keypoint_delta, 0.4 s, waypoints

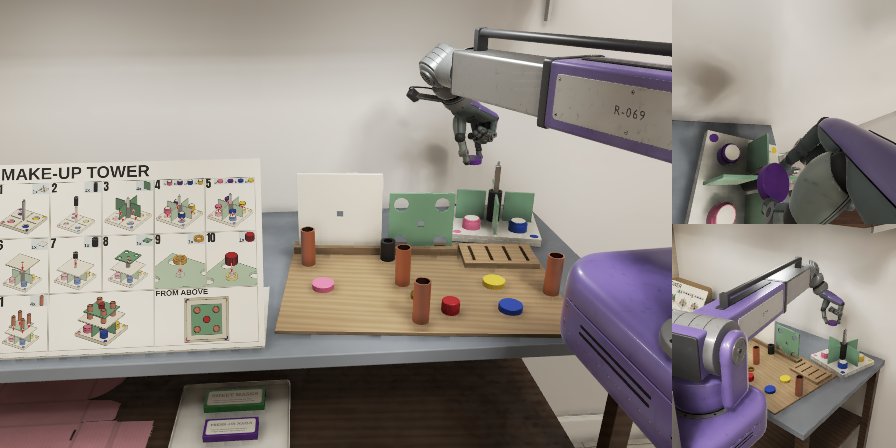R 297 363 1220, 14 98 -14, 70 1 71, 15, tips 15 21 122, 15 71 123, 7 32 70, -8 28 64, -17 31 56. Base. Camera 538, 0 39 92, 100 1 0

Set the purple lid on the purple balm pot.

R518581564508501513490500491t502515496i501485498m500500501r500500499l501500501
